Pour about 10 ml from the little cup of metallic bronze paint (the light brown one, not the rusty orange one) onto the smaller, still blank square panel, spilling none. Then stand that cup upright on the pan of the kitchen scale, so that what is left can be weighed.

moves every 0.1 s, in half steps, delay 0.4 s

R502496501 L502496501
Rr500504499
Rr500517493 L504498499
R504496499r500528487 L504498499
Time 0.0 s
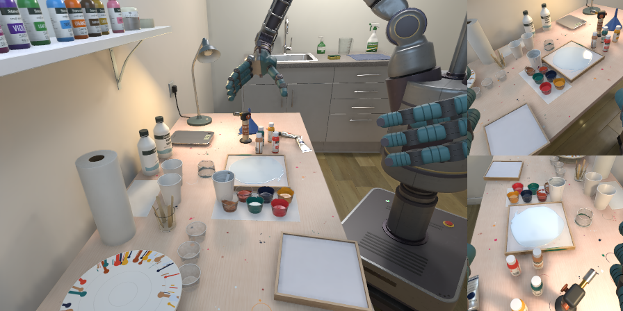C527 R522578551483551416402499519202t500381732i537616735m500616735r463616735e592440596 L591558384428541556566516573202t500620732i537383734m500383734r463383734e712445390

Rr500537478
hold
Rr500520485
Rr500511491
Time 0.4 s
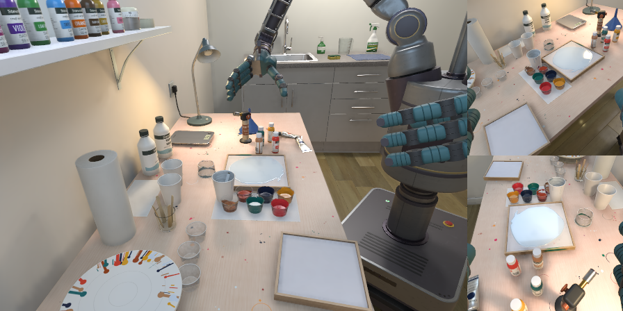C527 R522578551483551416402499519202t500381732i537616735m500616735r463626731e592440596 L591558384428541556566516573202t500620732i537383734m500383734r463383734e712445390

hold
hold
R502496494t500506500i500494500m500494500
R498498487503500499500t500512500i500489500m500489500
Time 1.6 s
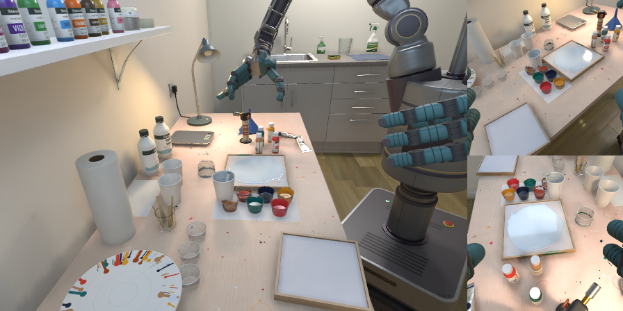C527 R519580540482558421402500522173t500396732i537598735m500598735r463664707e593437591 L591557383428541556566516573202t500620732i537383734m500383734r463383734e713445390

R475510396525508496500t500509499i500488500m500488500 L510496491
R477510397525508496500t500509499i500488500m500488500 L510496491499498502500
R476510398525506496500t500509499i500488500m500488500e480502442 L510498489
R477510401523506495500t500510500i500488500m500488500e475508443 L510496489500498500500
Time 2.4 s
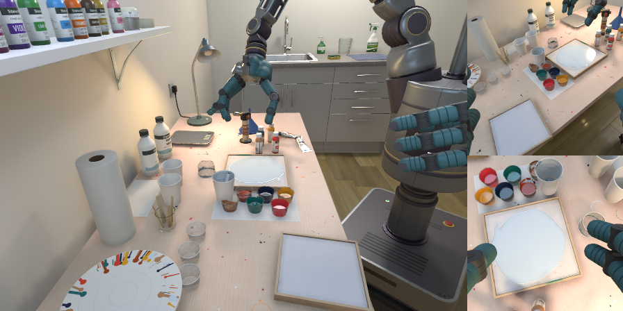C527 R508588497482583447405501532127t500414732i537570735m500570735r463664707e591430569 L594558379426541554564517575202t500620732i537383734m500383734r463383734e715445389

R474512398523508495500t500511500i500488500m500488500e474532381 L513496488500498500500
R475514396523508493500t500512500i500489500m500489500e475540371 L512496489500498500500
R475516396523508493500t500512500i500495500m500495500 L511498491502498501500
R472516397523506493500t500512500i500496500m500496500 L509496493
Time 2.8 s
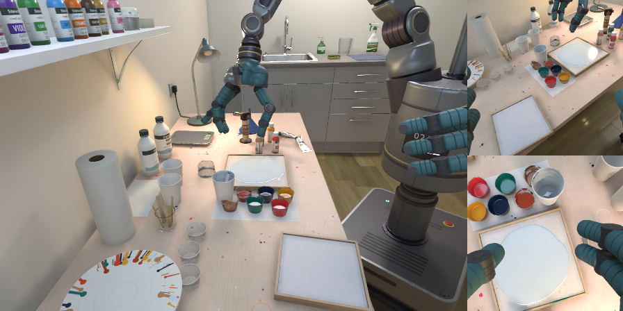C527 R503591477485591460407501537100t500426732i537555735m500555735r463664707e586433552 L596558376425541552562516576202t500620732i537383734m500383734r463383734e716444389

R475516396523506495500t500512500 L509498493500498500500
R474520398521506495500t500512500e481590377 L508496494
R477524403519506494500t500502500i500497500m500497500e471608401 L508496494
R478528416517506495500t500509498i500491498m500491498r500494505e466616421 L506496496
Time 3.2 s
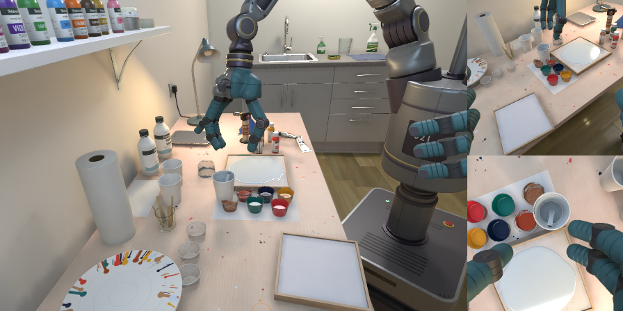C527 R497595455491597477410502543076t500439732i537544735m500544735r463664707e580441526 L598558374424540551561516578202t500620732i537383734m500383734r463383734e718444389

R481534428514506496500t500504500i500501500m500501500r500500499e469622432 L505498498
R484538442510504497500t500507499i500498499m500498499r500498501e477618439 L504496499500500500500
R489542458507502498500t500502501i500505501m500505501r500503497e484608450 L504496499
R493540477e488578466 L504496499
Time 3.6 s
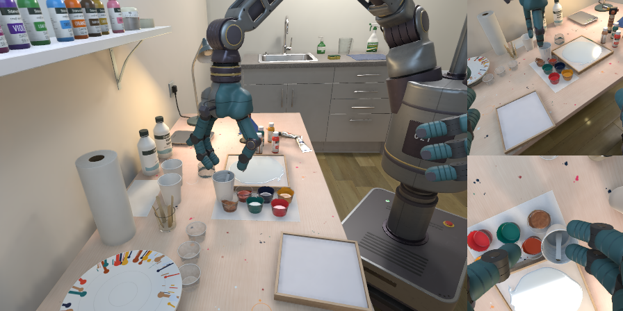C527 R492600433498600493412501548064t500449732i537542735m500542735r463664707e576460500 L599558372423541550560516578202t500620732i537383734m500383734r463383734e719444389

R498530493499500502500r500502499
R501516503
R501502504497500501500
R501496504
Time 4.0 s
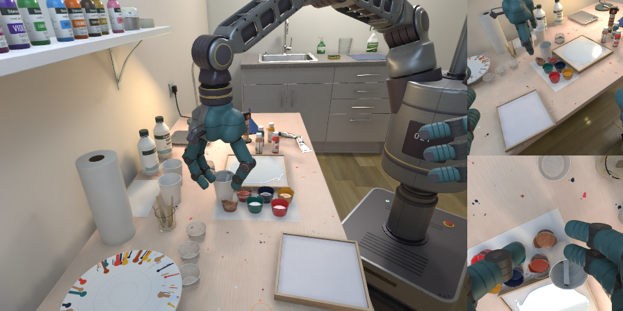C527 R489608421501600502414500550057t500455731i537541734m500541734r463662707e571484487 L600558371423541550560516579202t500620732i537383734m500383734r463383734e719444389

hold
hold
hold
hold
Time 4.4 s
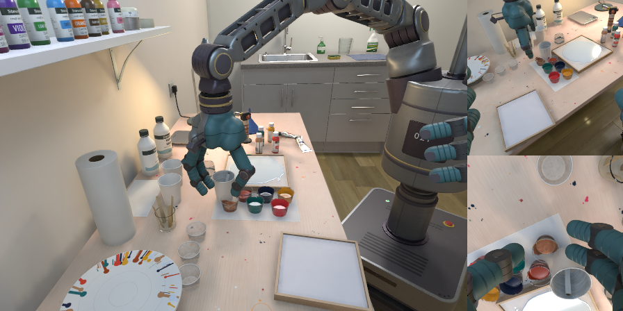C527 R488612420501600502414500550059t500455732i537542735m500542735r463664707e571488485 L600558371424541550560516578202t500620732i537383734m500383734r463383734e719444389

R502494505 L501494504
L501492504
R502494505
hold
hold
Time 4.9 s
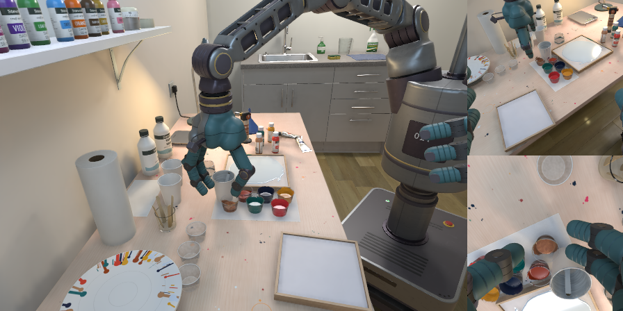C527 R488612421501600501414500550059t500455732i537542735m500542735r463664707e571488485 L600558371424541550560516578202t500620732i537383734m500383734r463383734e719444389

R502504501
R502516501
R503532503
R504542506500498500500
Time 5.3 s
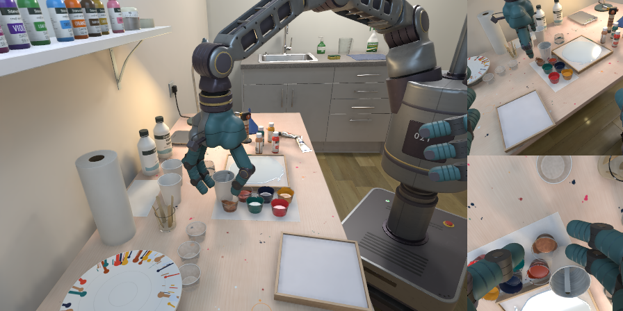C527 R488611421501600501414500550059t500455732i537542735m500542735r463664707e571487486 L600557371424541550560516578202t500620732i537383734m500383734r463383734e719443389

R505542510
R510536514
R511530518
R511524518
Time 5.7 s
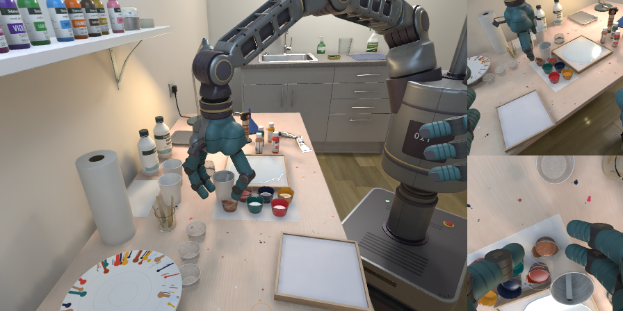C527 R488617421501600502414500550059t500455732i537542735m500542735r463664707e570490485 L600557371424541550560516578202t500620732i537383734m500383734r463383734e719443389

R511524518
R512522519
R511518517
R506512513
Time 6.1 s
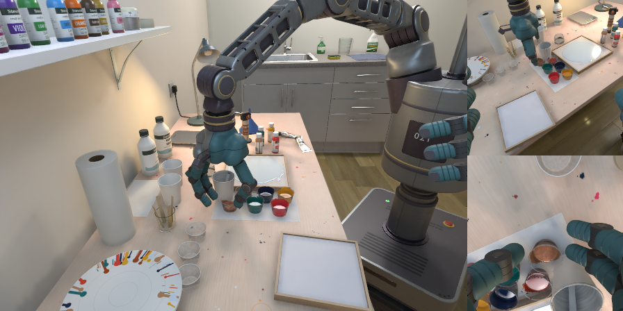C527 R490625424501600502413500550059t500455732i537542735m500542735r463664707e569492486 L600557371424541550560516578202t500620732i537383734m500383734r463383734e719443389

R504504508
hold
hold
hold
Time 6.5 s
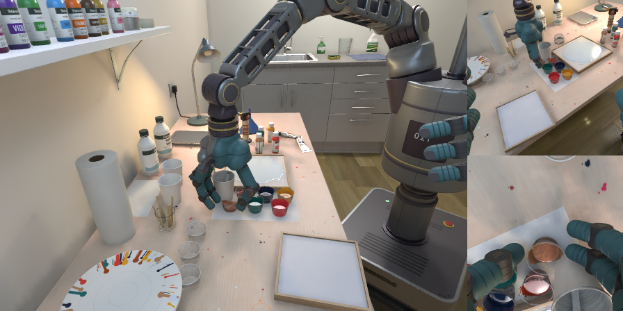C527 R492631427501600501413500550059t500455732i537542735m500542735r463664707e569490487 L600557371424541550560516578202t500620732i537383734m500383734r463383734e719444389

hold
R502498501
R503496499
hold
R502496501
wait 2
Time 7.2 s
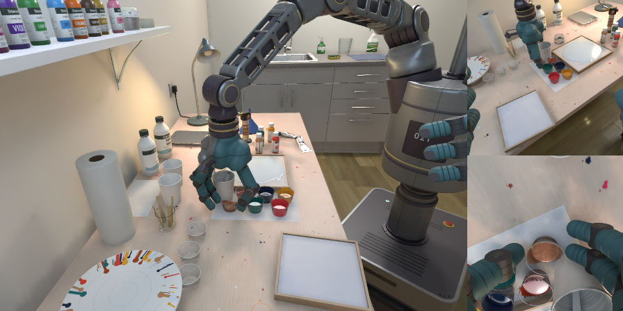C527 R492631428501600502413500550059t500455732i537542735m500542735r463664707e569491487 L600557371424541550560516578202t500620732i537383734m500383734r463383734e719444389

Rt500505500i500495500m500495500
hold
Rt500505500i500495500m500495500
Rt500505500i500495500m500495500
Rt500502500i500499500m500499500
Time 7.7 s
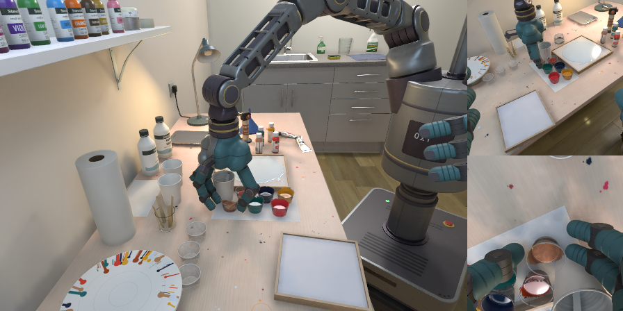C527 R492631427501600502413500550059t500455732i537542735m500542735r463664707e569491487 L600557371424541550560516578202t500620732i537383734m500383734r463383734e719444389

Rt500503499i500498499m500497499r500493506
Rr500490508
Rt500504499i500497500m500495499r500490508
Ri500498500r500490508
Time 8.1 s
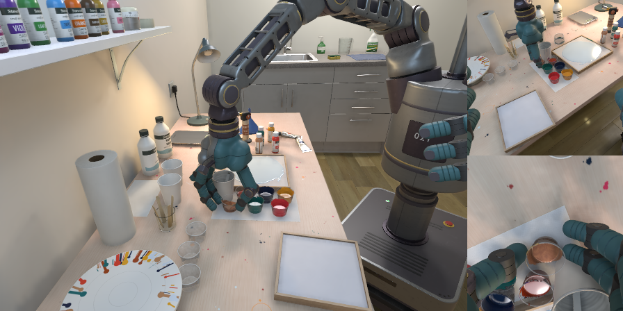C527 R492631427501600502413500550049t500460732i537536735m500538735r463664707e569491487 L600557371424541550560516578202t500620732i537383734m500383734r463383734e719444389

Rr500490507
Rr500489507
Rr500492505
Rr500493504
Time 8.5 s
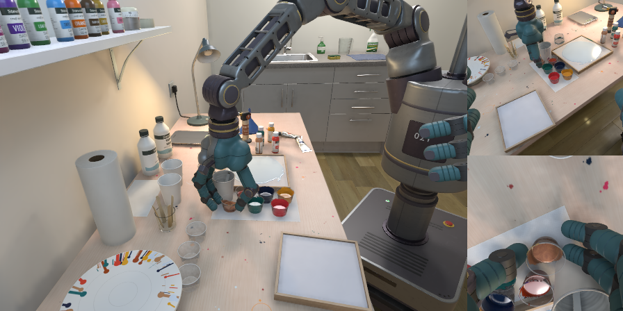C527 R492631427501600502413500550048t500461732i537534734m500538735r463654714e569491487 L600557371424541550560516578202t500620732i537383734m500383734r463383734e719444389

hold
hold
R499488497
R496480492
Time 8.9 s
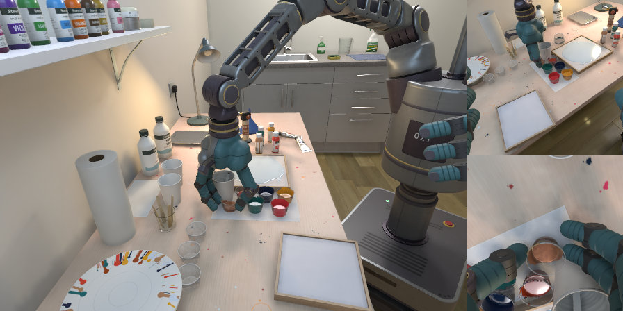C527 R492631427501600502413500550048t500461732i537534734m500538735r463643722e569491487 L600557371424541550560516578202t500620732i537383734m500383734r463383734e719444389

R493468485
R490460480
R489454477
R491450476
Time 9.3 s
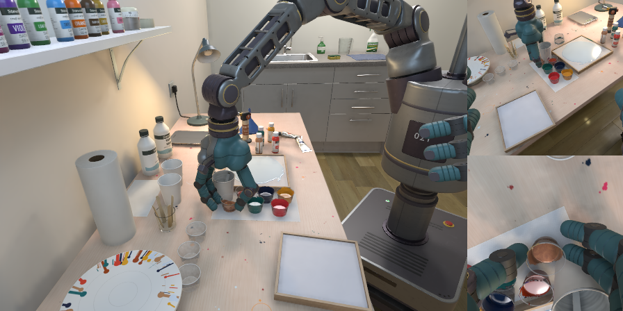C527 R492630427501600501413500550048t500461732i537534734m500538735r463639724e569491487 L600557371424541550560516578202t500620732i537383734m500383734r463383734e719444389

R506444470
R526442460
R549462443
R565490429502502501500
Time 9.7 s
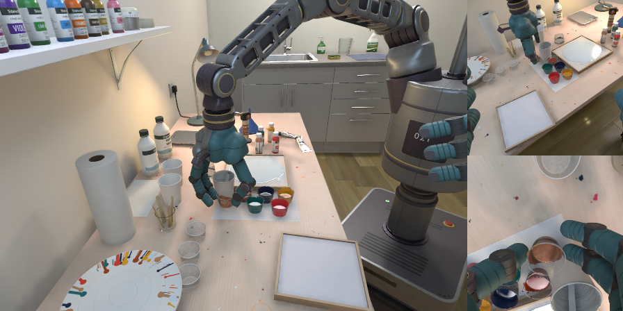C527 R489622422501600501413500550048t500461732i537534734m500538735r463639724e570492485 L600557371424541550560516578202t500620732i537383734m500383734r463383734e719443389

R572506421502504501500 L502498501
R572508421
R573506424
R573504424498502499500
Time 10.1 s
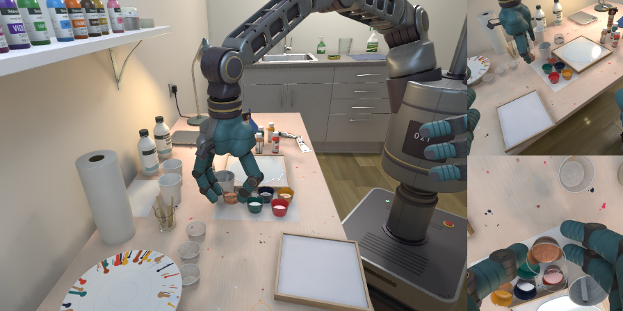C527 R496613412501600501413500550048t500461732i537534734m500538735r463639724e573488482 L600557371424541550560516578202t500620732i537383734m500383734r463383734e719443389

R573504424 L501496503
R571504423498502499500
R572508421498502499500
R571506423498502499500
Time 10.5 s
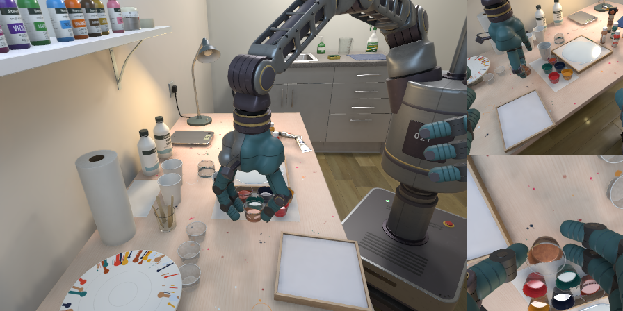C527 R511616394501600502414499552048t500461732i537534734m500538735r463639724e581489471 L600557371424541550560516578202t500620732i537383734m500383734r463383734e719444389

R571506423498502499500
R570504427497502501500
R556504443490502505500
R541502461482500511500
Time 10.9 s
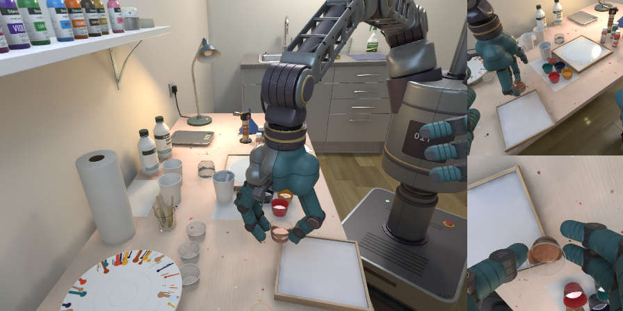C527 R527618377501600502416500554048t500461732i537534734m500538735r463639724e590494461 L600557371424541550560516578202t500620732i537383734m500383734r463383734e719443389

R524496485476500515500e509400522
R515492499473500516500e503398533 L501496504
R508492507471500515500e507406536
R504492512469500517500
